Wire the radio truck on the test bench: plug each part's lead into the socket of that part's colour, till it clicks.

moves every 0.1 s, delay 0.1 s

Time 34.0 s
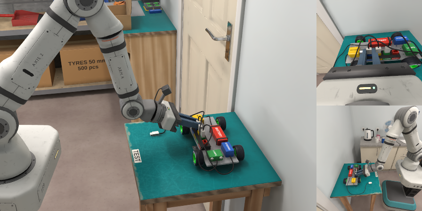C530 R530679523589542517519499402015e450567503

hold
R500499500500500500510
R500499500500500499503
hold
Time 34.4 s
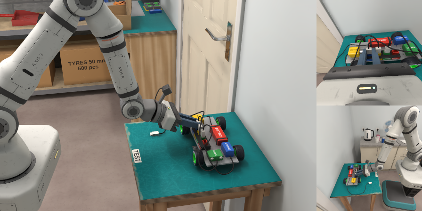C530 R530679523589542517519499402015e450567503

R500500500
hold
hold
hold
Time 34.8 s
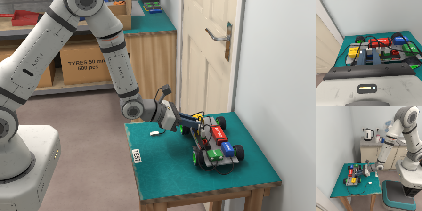C530 R530679523590541517519499402018e450567503

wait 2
R493498499500500503500
R487497498500500507500
R485496499500499512500
R486499500501499517500
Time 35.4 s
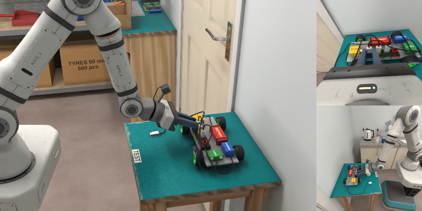C530 R527678523588545517519500402018e448565502

R488500500501499519500
R487500501501499520506
R487500502500499520500
R487500503499499520510
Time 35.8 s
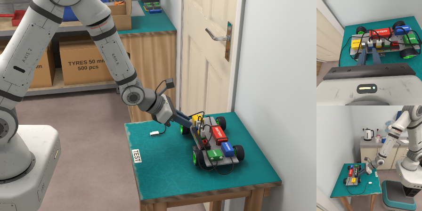C530 R522678523574564519519506402018e440558497

R487501504499499520500
R487501505499498520504
R487501506498498519500
R487501506497498519500
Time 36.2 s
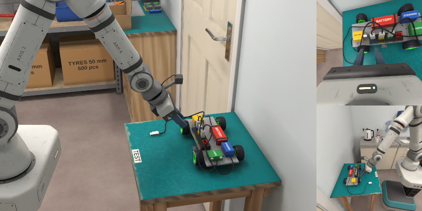C530 R517679525554582519518511402032e435555495

R487502508497498519500
R487503508496498520500
R488503507496497520500
R488502507495497519503
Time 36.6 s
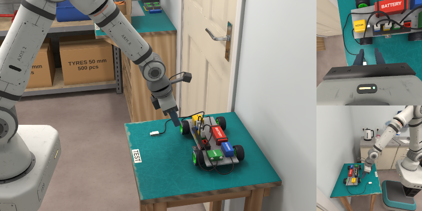C530 R512679528530594516518511402032e436555496

R488503507495497519500
R488503507494498518500
R489504506494498518500
R489503506493497518500
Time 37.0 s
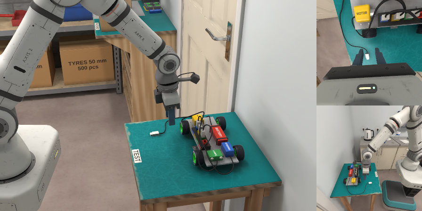C530 R507680530503599510519510402035e442559499

R490503506493497519500
R490504505492498518500
R490504503492498518500
R491504503492498517500
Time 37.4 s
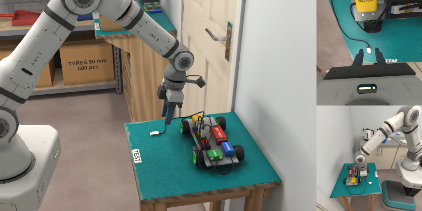C530 R503682533478598501520505402035e450567504

R491507503494498513500
R491510503496498509500
R493508502
R497505501499499502500
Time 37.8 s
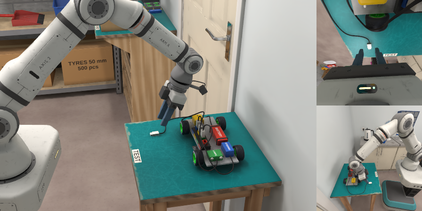C530 R500684534460591492522501403035e456574508

R499502500
R499501500500500500500
hold
hold
